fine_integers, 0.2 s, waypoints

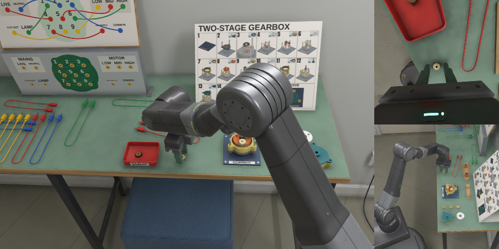R 593 229 21, 0 0 -100, 79 -61 0, 35. Base. Camera -88 352 861, 68 -15 -71, -29 -95 -8
59324,22894,2114,28148,13928,-60,3458,0,0,0

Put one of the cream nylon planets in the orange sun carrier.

59328,22860,1521,28139,13949,-25,3458,-3,-4,0
